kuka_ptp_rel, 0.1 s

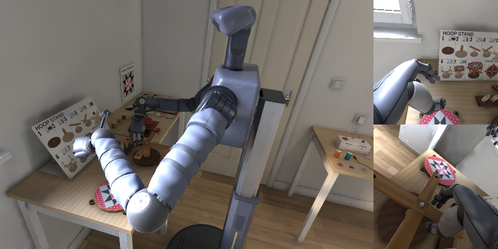R joints 33 27 -38 83 76 -83 -63, 486 -116 956, -9 1 -100, -7 100 2, 40, tips 15 19 124, 24 74 125, 6 75 126, -10 40 66, -22 39 59. L joints 29 63 -40 118 46 -45 79, 539 212 1111, 17 -62 -77, -97 -26 -1, 42, tips 15 -18 124, 24 -75 125, 6 -75 125, -10 -40 66, -21 -39 59. Torso joints 870. Base. Camera 23 831 1650, 19 -86 -48, -96 -26 8

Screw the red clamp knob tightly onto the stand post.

R: PTP_REL {A1 0.61, A2 0.43, A3 0.41, A4 1.57, A5 0.33, A6 -0.87, A7 1.91}
R: GRIP(48.1)
R: SET_thumb({thumb_x 0.1, thumb_y -6.1, thumb_z 0.0})
R: SET_index({index_x 0.0, index_y 5.9, index_z 0.0})
R: SET_middle({middle_x 0.0, middle_y 5.9, middle_z 0.0})
